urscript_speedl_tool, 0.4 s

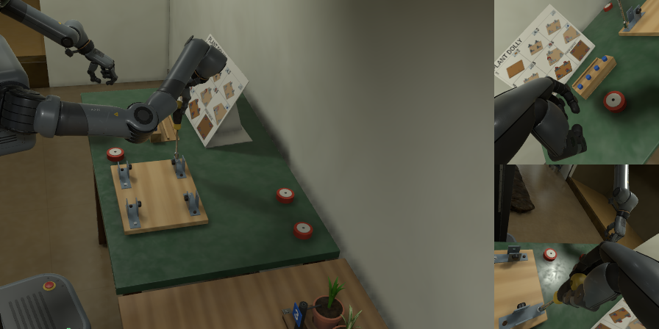R -137 980 1665, -3 100 -4, -88 -1 47, 24, tips 19 27 126, 25 66 126, 6 68 122, -14 43 56. L -443 1077 1964, 0 100 1, -100 0 -2, 8, tips 17 -29 107, 25 -64 109, 6 -44 75, -13 -40 67. Base. Camera 2022, 5 58 81, 100 -9 0

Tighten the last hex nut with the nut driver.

speedl(in_tool([0.008, -0.003, 0.002, 0.00, 0.00, 0.00]), a=5) # right
rq_move(232) # right
set_thumb([0.000, 0.000, 0.000]) # right
set_index([0.000, 0.000, 0.000]) # right
set_middle([0.000, 0.000, 0.000]) # right
set_ring([0.000, 0.000, 0.000]) # right
speedl(in_tool([0.000, 0.000, 0.000, 0.00, 0.00, 0.00]), a=5) # left
rq_move(233) # left
set_thumb([0.000, 0.000, 0.000]) # left
set_index([0.000, 0.000, 0.000]) # left
set_middle([0.000, 0.000, 0.000]) # left
set_ring([0.000, 0.000, 0.000]) # left
set_base([0.000, 0.000, 0.000])
